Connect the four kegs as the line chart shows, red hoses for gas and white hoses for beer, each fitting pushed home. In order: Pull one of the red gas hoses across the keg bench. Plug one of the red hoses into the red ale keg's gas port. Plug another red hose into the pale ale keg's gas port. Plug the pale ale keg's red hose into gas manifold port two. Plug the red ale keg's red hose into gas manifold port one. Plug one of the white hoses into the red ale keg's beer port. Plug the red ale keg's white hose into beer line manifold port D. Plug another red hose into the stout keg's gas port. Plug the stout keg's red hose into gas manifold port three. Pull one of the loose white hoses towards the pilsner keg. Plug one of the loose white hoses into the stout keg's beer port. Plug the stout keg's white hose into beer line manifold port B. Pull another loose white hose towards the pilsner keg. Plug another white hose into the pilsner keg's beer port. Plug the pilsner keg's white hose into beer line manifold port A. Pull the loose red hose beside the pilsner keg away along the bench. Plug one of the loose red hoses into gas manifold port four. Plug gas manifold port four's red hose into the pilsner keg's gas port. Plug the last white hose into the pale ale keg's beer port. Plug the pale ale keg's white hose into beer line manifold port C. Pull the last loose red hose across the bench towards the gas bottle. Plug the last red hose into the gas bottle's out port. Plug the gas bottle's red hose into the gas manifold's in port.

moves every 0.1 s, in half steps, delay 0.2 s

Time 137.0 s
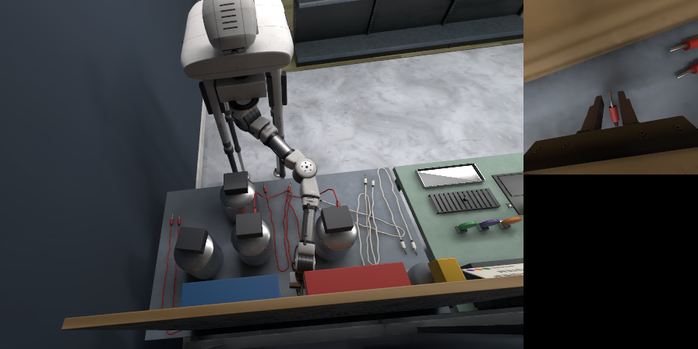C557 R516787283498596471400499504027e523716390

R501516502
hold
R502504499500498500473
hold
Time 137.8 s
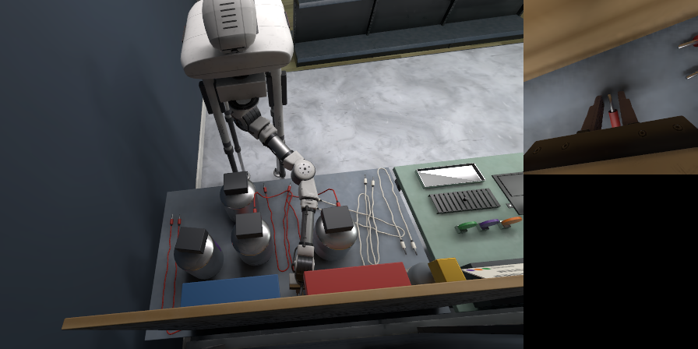C557 R517790283499596471400500503016e522717389

hold
hold
hold
hold
R514506502
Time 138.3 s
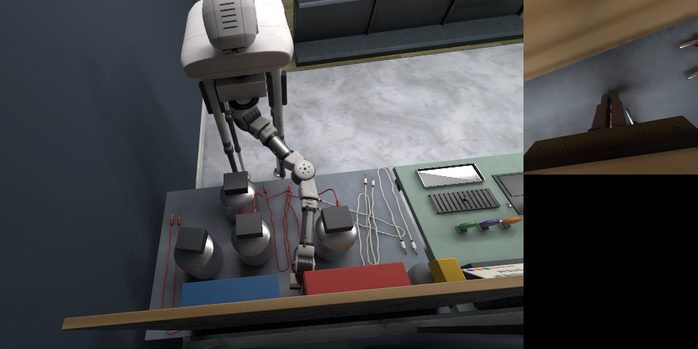C557 R517790283499596471400500503005e522717389

R532506503
R545506506500500500500
R540506507500502500524
R525506504
hold
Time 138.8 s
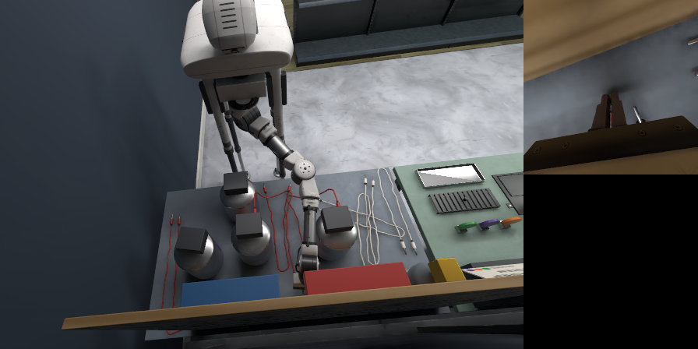C557 R522790284498596471400499504005e523717390

hold
R509506498
hold
hold
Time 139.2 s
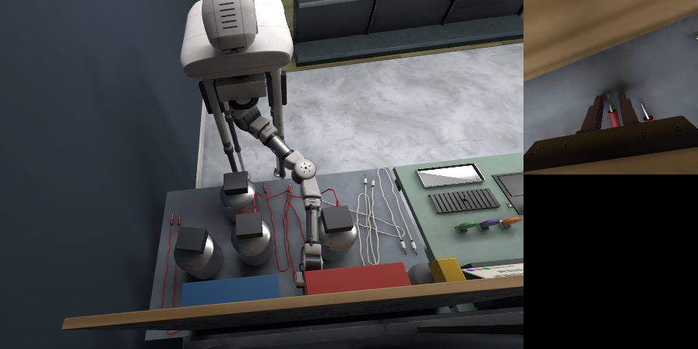C557 R523790284498596471400499505028e523718390

hold
R510486503500498497500
R514468509
R507462530499498498500e541478534
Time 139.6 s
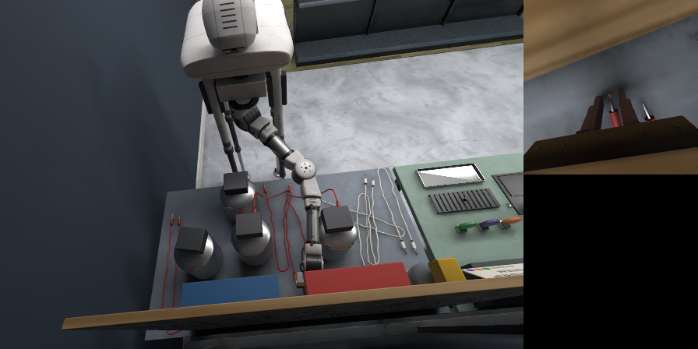C557 R524790284498596471400499505029e524717391

R504472552e554480552
R502484556
R501490544
R500496527
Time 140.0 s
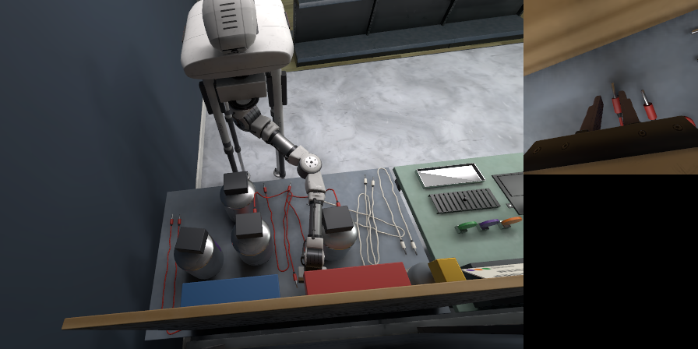C557 R526784292500596471400501503029e533713399

hold
hold
hold
hold
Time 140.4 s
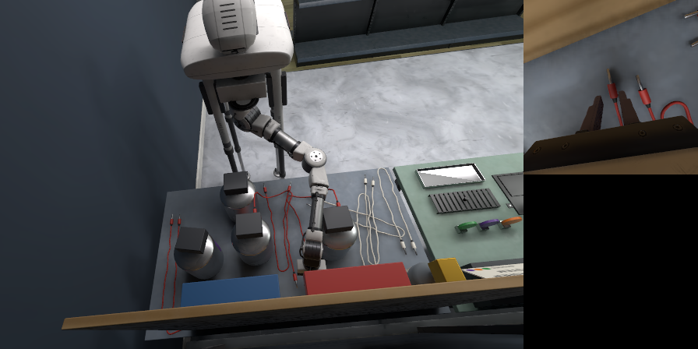C557 R525783296500596472400501503029e534713401

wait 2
R504496505495494504503
R501498504496488505508
R498500504496478505500
R497504500497470502514
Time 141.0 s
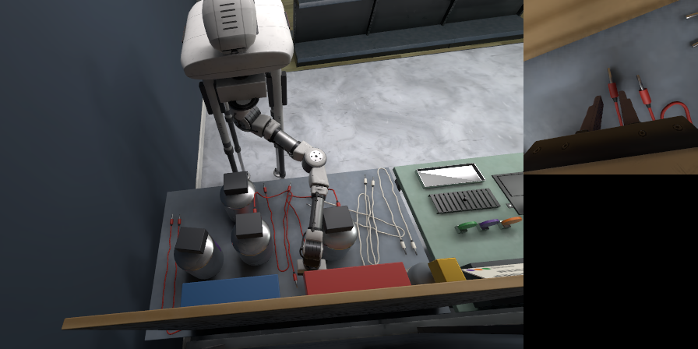C557 R525783296500596472400500499029e535713402

R493506498498466501500
R490510497498466501505
R494514495498474501500e492500486
R498522494500482500500
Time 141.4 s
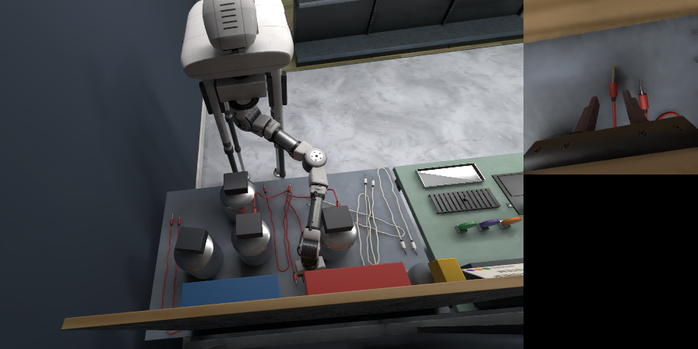C557 R525784296505596472403499477045e534714402

R500528490500490500500
R500530493
R501518494
hold
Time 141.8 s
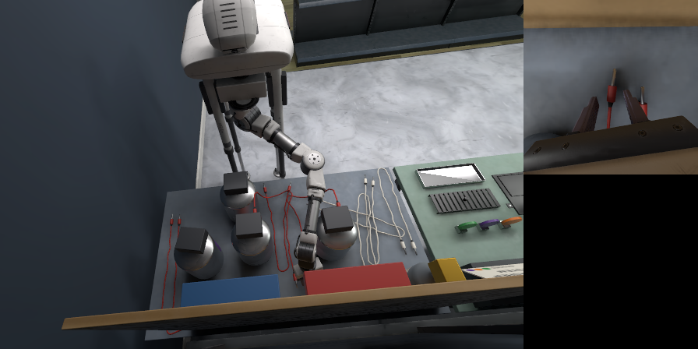C557 R524789295508596472405499469045e532716399

hold
R500500500500500500460
R500500500500500500460
R500500500500500500460
R502500499500500500463
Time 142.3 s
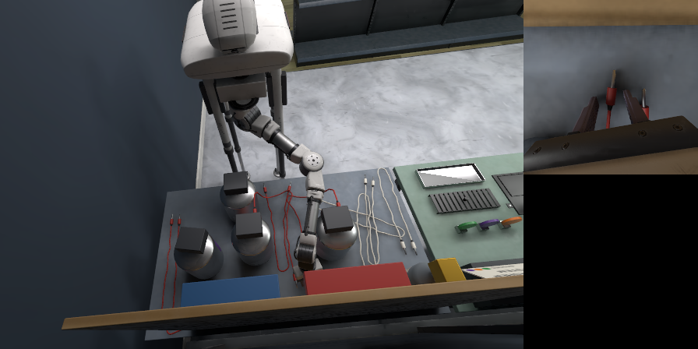C557 R524790294508596472405499469044e532716399

hold
hold
hold
hold
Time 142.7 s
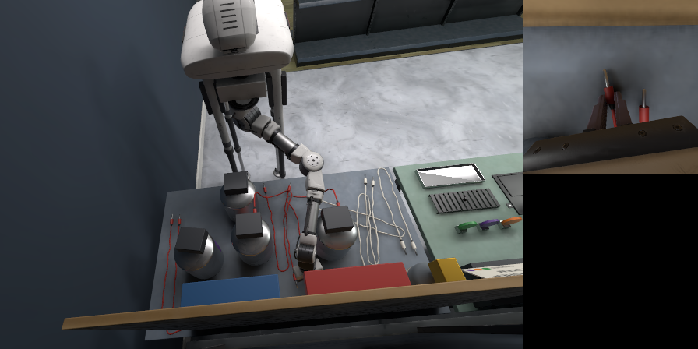C557 R524790294508596472405499469015e532716399

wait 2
R500478503502500499500
R501454504500500497500
R501430504
R503418508496500498500e521458514
R507400510489502496500e530448527
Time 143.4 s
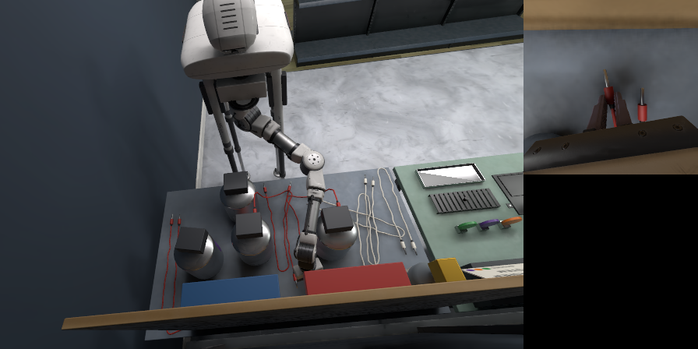C557 R525784295509596472405500469015e534713400

R516388511481504494500e539446546
R525376514472506493500e545450564
R533368518468508491500e545454574
R538368524472508493500e542454576
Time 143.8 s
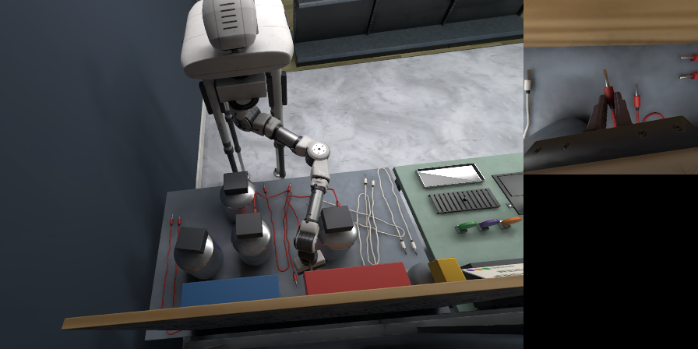C557 R527763297512592463404500471015e541702409

R543370530482510496500
R549376538496512498500
R552384546508514501500e512446539
R557388552521514504500e502438519
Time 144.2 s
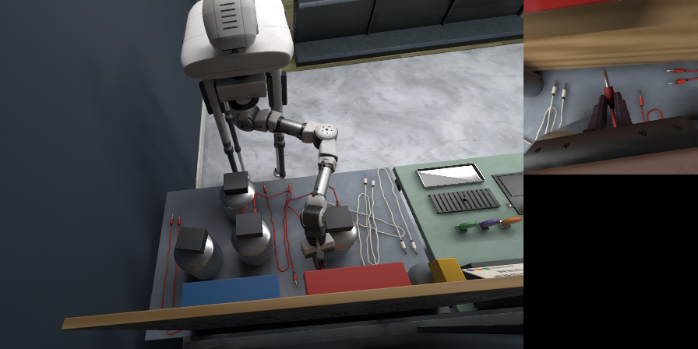C557 R535737302512584447403500477015e548693422

R560394553529514506500e492434499
R558414534531514504500e481440474
R550440507527512502500
R531476484517508502500
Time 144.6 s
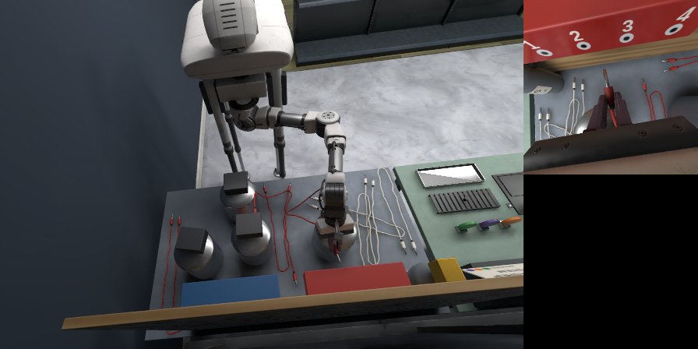C557 R546714313506591459401500487015e547680424

R514502475
R504512482
R501506492
hold
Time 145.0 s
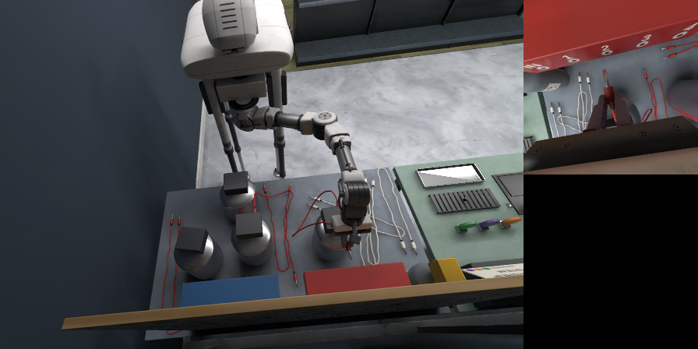C557 R552710310502595468400500492015e543678415

hold
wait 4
R499500498
R493498490503502500500
R485498484
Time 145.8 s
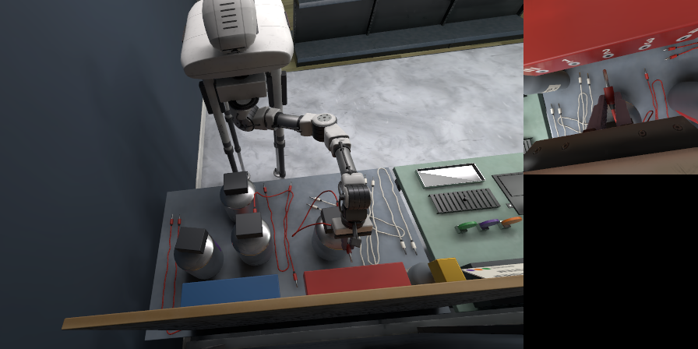C557 R552710309503595468400500491015e543678415

R486498481502502499500
R494498485
R499498486
R499500486
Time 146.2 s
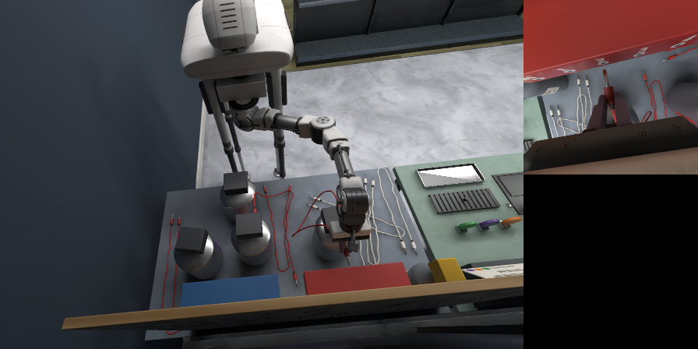C557 R550710306503595469400500493015e541678411

R501500484
R500500487
hold
R500500497
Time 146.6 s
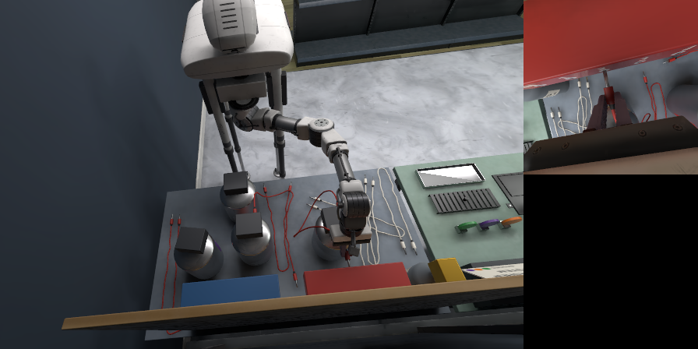C557 R550710303503595469400500492015e539678408

hold
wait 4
R500500493
R501500484
R502500473
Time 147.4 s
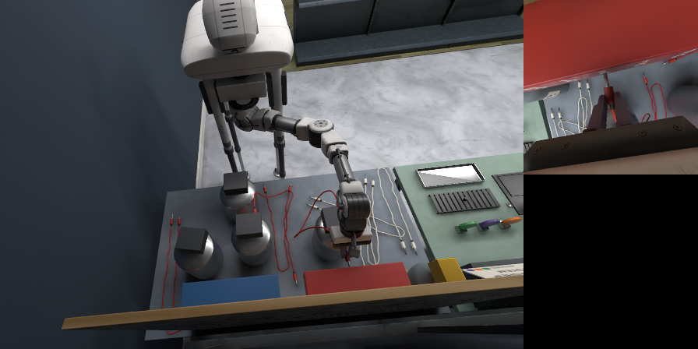C557 R550710302503595469400500493015e538678407

R502500466500500500500
R504500465
R503502468
hold
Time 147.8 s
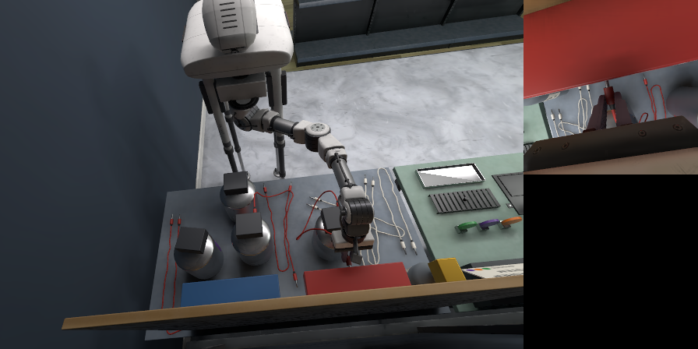C557 R550709298502596471400500493015e534678401

R502502489
hold
hold
hold
R500502493497500500516
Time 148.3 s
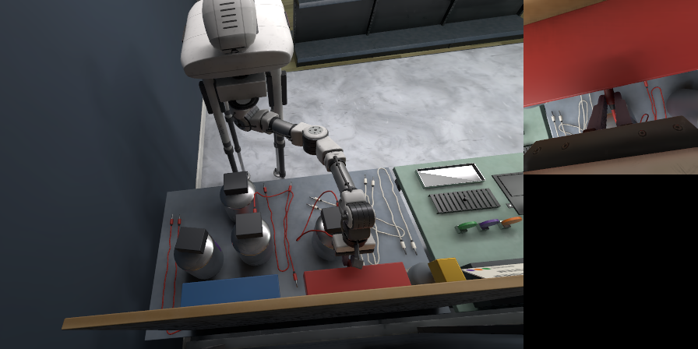C557 R550710297502596471400500493015e533678399

R501502494
hold
hold
hold
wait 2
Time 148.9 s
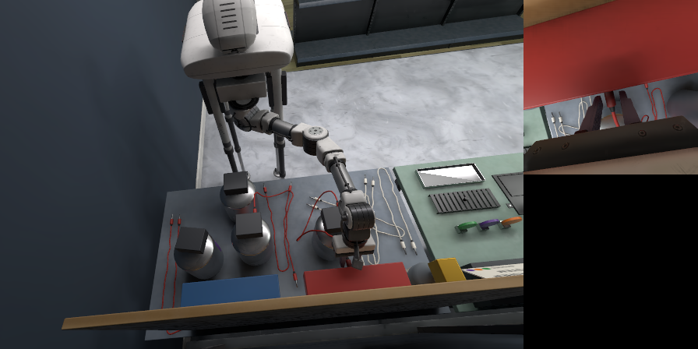C557 R550710296502595470400500493031e533678399

hold
R498484511e505484514
R492464523500500500503
R470448530
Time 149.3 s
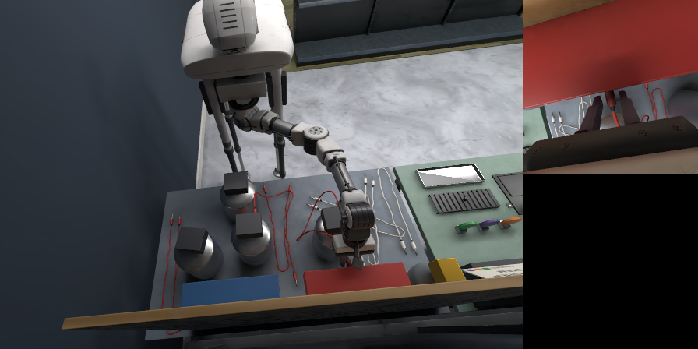C557 R550709297502595469400500493031e533677401

R440448527500498500505
R406462521
R384480515500496500500e502478513
R373500510501496502500e498486504
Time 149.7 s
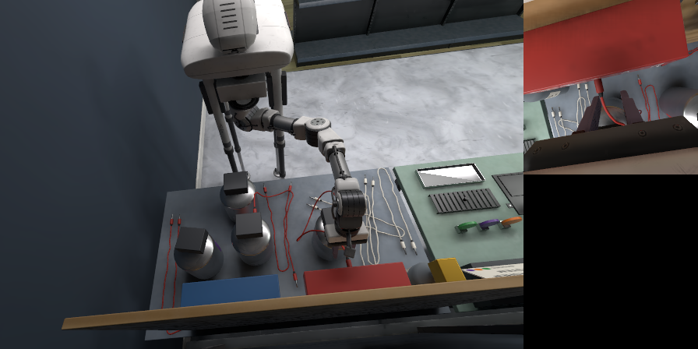C557 R539699302503595469400500491036e536672406

R377518510503496500500e495492496
R398554507503496500500e501514494
R424592505e508536494
R455618504e516552501
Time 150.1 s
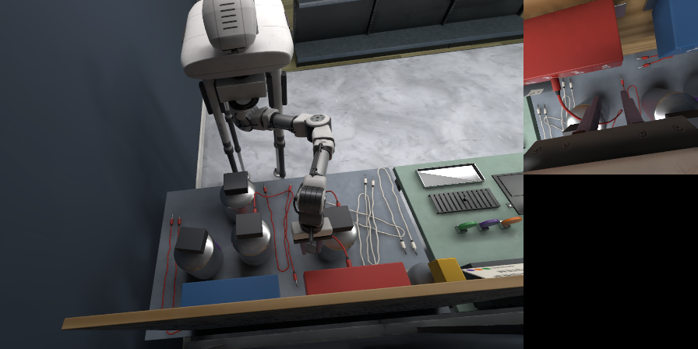C557 R515703304505595470401501488036e536671406

R478628501e517558502
R493630500e516560505
R497630500e513566500
R499630498e511564504
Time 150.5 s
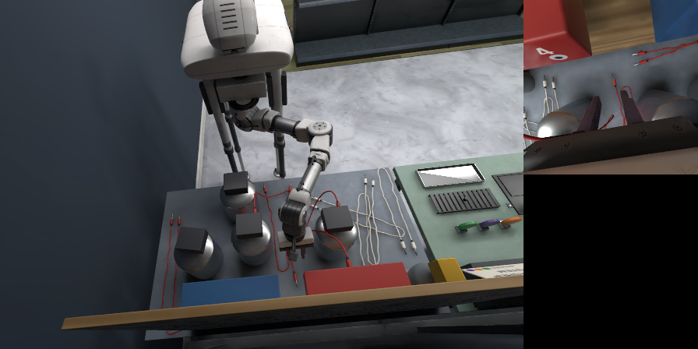C557 R509728305504596471401501488036e539682406

R497628500e507564502
R500628500e504562499
R499624498e499564498
R499612496e494556492
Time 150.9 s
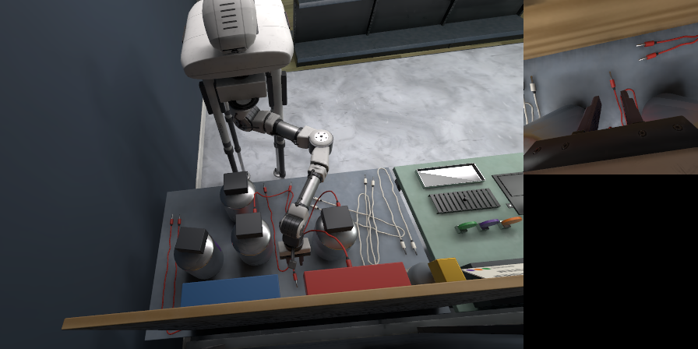C557 R509755305504596471401501488036e540695406

R501596494e492548493
R502570493
R501544494
R500522497
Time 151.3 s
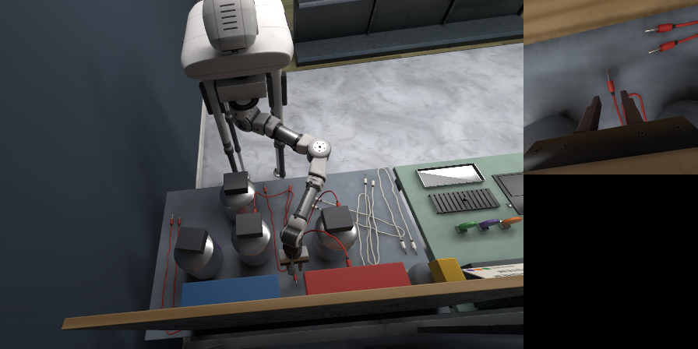C557 R509774304504596471401500488036e538705405

hold
R500500500
hold
hold
hold
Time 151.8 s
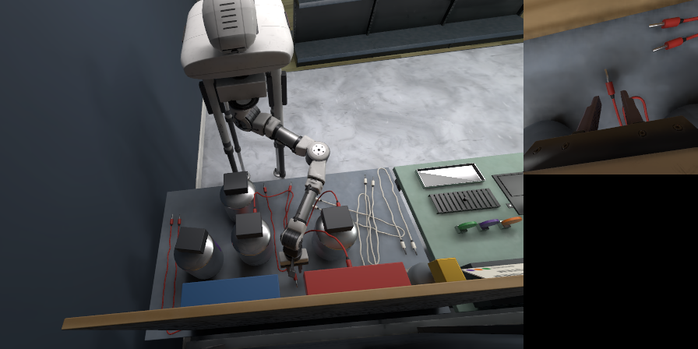C557 R509777303504595471401501488036e538707404

hold
R500518497501498502500
R501538494
R501550492501498502500
R503548490500498500500e489518488
R503540490
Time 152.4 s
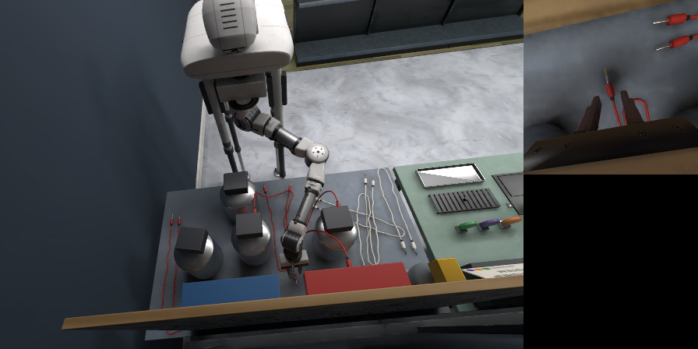C557 R509784302503596471401500487036e536711403

R501530492
R501518494
hold
hold
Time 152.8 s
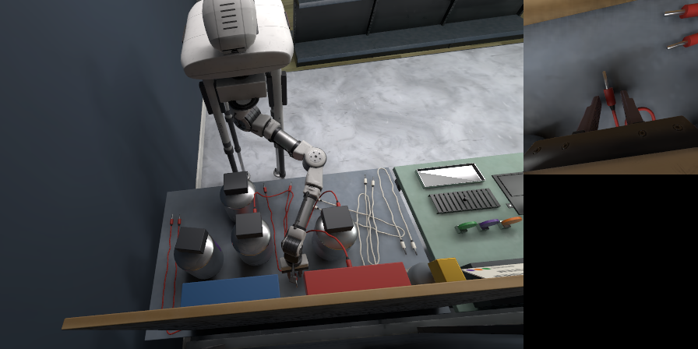C557 R510790301504596471401500486036e535713401

R500500500500500500464
hold
hold
hold
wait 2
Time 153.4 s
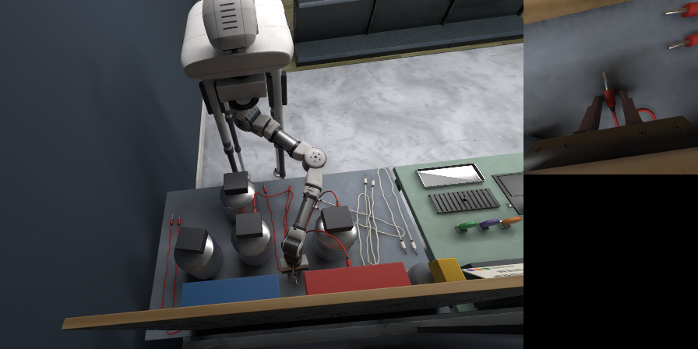C557 R510790301504596471401500486019e535713401

hold
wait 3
R501480502
R501458504
R499434506
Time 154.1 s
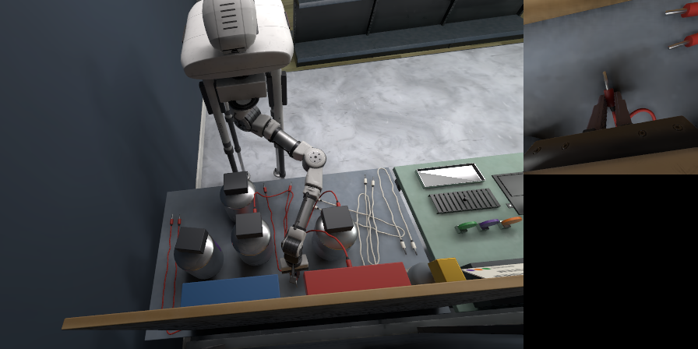C557 R510789301504596471401500486015e535713402

R496420508497500500500e514460509
R499404508494500499500e520450520
R501394514492500499500e522444523
R499382518489500498500e525440534
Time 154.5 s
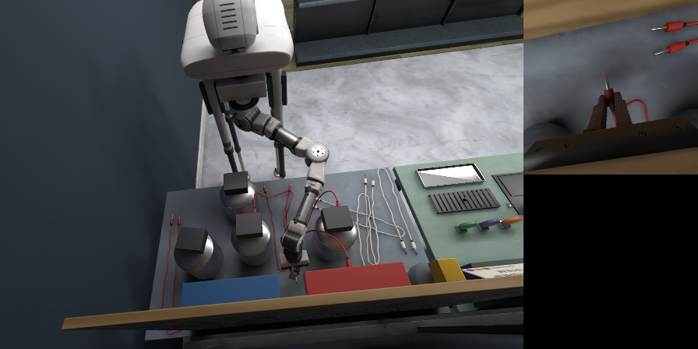C557 R510771302504595468401500486015e538705404

R498372521483500498500
R500364520480500497500e525440546
R500368523482500499500e522440549
R498366521482500499500e516440545
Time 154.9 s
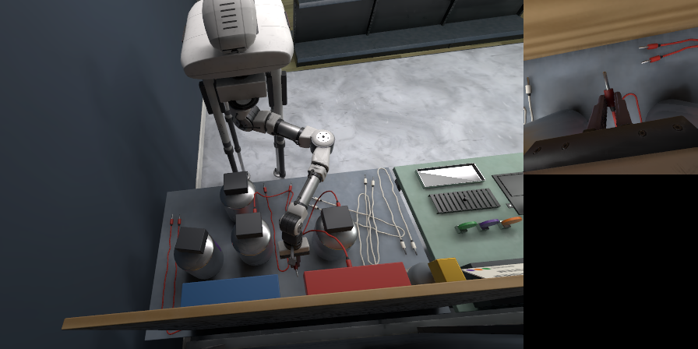C557 R509748306506591459401500486015e544693413

R500368523482500499500e512446543
R507368522482500496500e511450544
R518372521485500496500e508450544
R546384521492502499500
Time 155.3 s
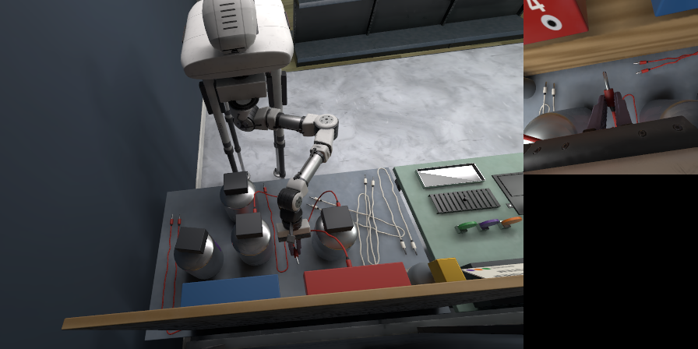C557 R510721311507585448401500486015e546682422

R574404522500502500500
R604442519510504503500
R624474515517504502500e502494513
R633502510522504503500e499498498
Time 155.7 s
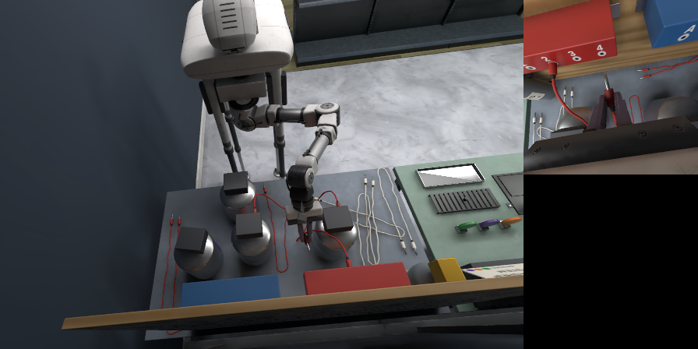C557 R523701315507584446401500488015e548676429

R632512509524504502500e494498482
R630518507526504501500e489500466
R628520504526502501500e482498453
R605526486520502500500e475500434
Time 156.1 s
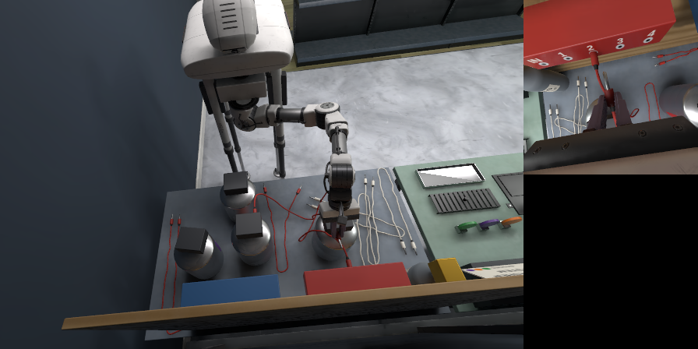C557 R553703317502593463400499492015e547676427

R578532467514502499500e467504422
R543532460
R516522465503500498500
R504512479
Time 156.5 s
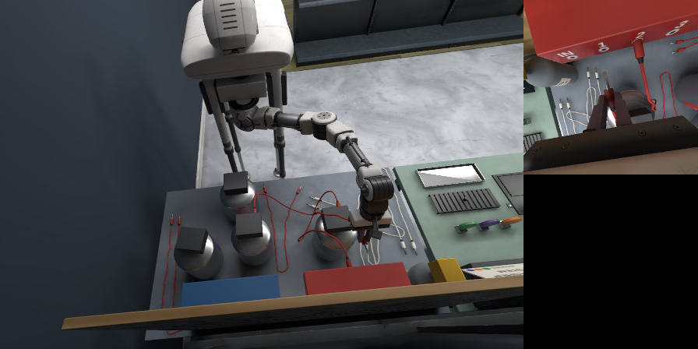C557 R567708312501596471400499493015e541677413

R500504490
hold
hold
hold
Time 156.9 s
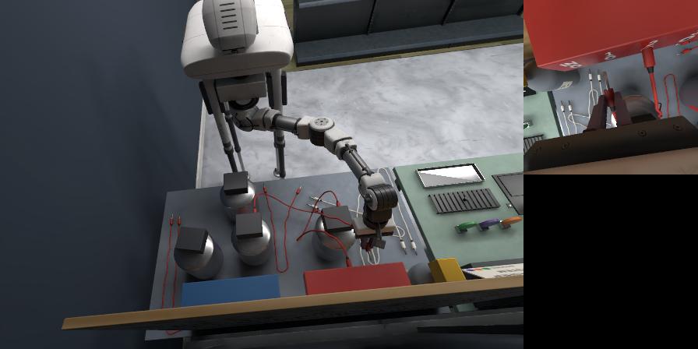C557 R567710309502596471400500493015e540678410

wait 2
R490498493502500499500
R481498484504500499500
R481498482
R489498486
R498498487
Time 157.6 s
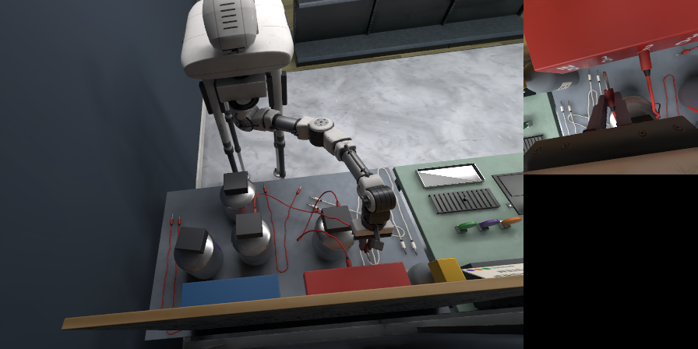C557 R565710307502596473400500493015e538677406

R500498487
R499500486
R500500487
hold
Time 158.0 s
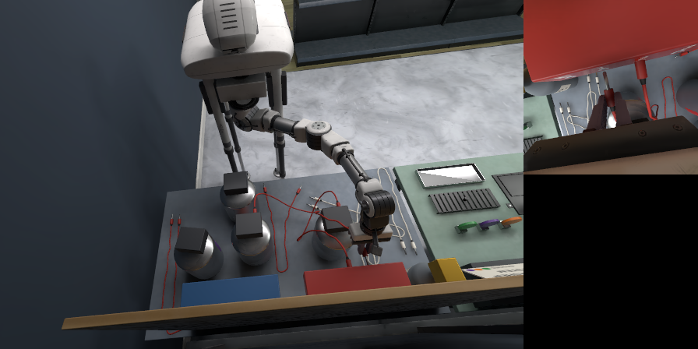C557 R564709305502596473400500493015e535677403

hold
R500498497
hold
hold
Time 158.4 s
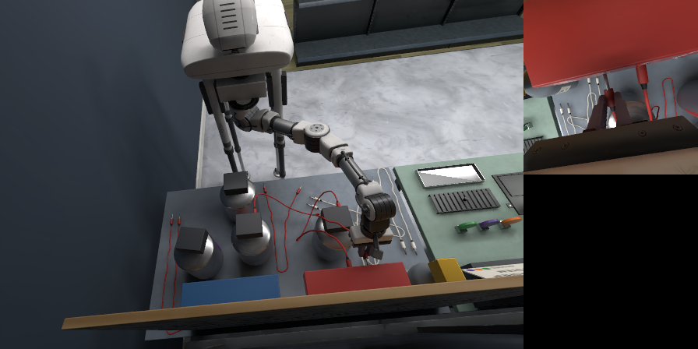C557 R564710303502596473400500492015e534677402

hold
R500498493
R501500484
R501500472
R504500465
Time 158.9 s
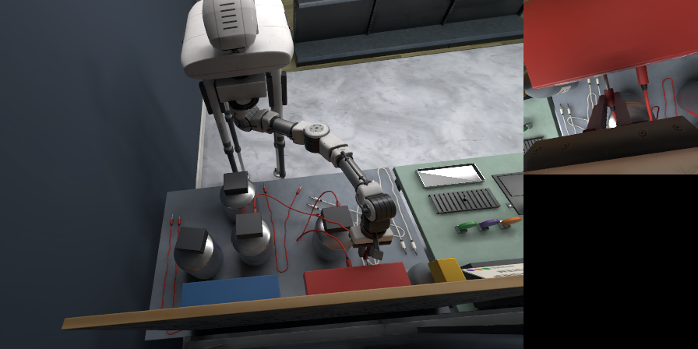C557 R564710303502596473400500493015e532677400

R504500465
R502500469
hold
R500500493
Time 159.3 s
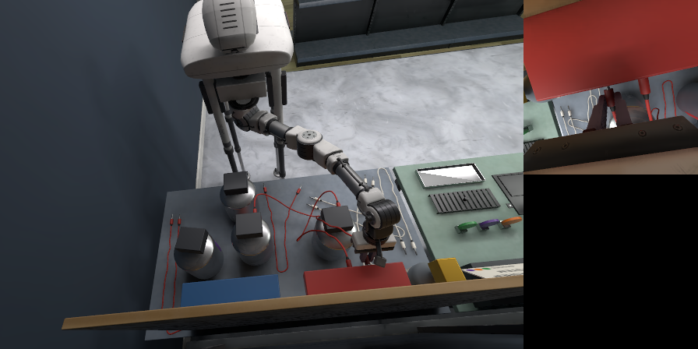C557 R565709298502597474400500493015e523676390

hold
hold
hold
R500500493497500500515
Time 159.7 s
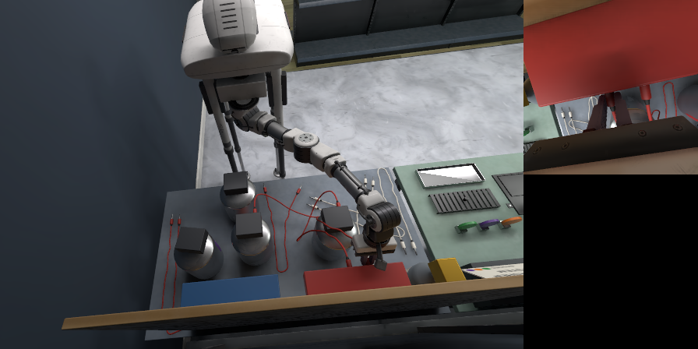C557 R565709297502596474400500493015e523676390

R499500496
hold
hold
hold
hold
